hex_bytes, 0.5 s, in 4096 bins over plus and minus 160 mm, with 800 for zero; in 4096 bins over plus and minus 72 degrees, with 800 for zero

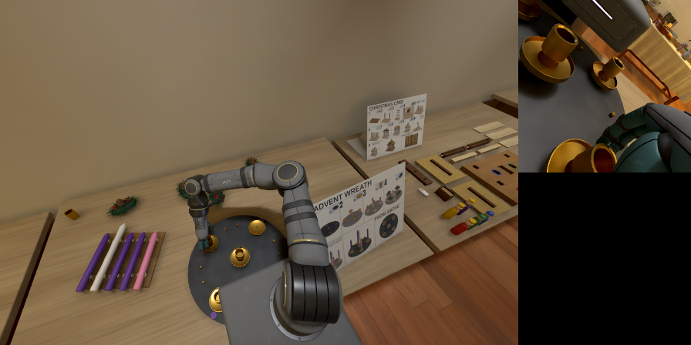R -189 704 303, -1 100 0, 6 0 -100, 38, tips 13 14 104, 17 64 105, 3 65 106. Base. Head -22 48. Camera 765, 0 74 67, 100 0 0

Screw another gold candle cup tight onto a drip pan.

7FA7FA7F97F57FD167864800800800800800800800800800800800800800800
